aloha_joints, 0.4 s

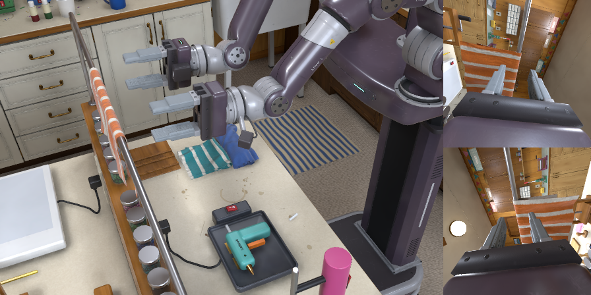R joints -29 54 -10 91 35 -56 -114, 705 46 1266, 100 1 8, 8 0 -100, 49. L joints 5 12 57 64 -6 -48 -86, 699 235 1266, 100 2 7, -7 0 100, 48. Torso joints 811. Base. Camera 823 925 1780, -25 -72 -64, -93 36 -4
[0.096, 0.217, 0.987, 1.124, -0.100, -0.832, -1.500, 0.51, -0.504, 0.936, -0.166, 1.589, 0.608, -0.976, -1.991, 0.52, 0.811, 0.000, 0.000, 0.000]

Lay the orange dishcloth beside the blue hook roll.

[0.086, 0.366, 0.960, 0.994, -0.079, -0.919, -1.522, 0.58, -0.473, 1.046, -0.171, 1.459, 0.531, -1.024, -1.958, 0.57, 0.811, 0.000, 0.000, 0.000]
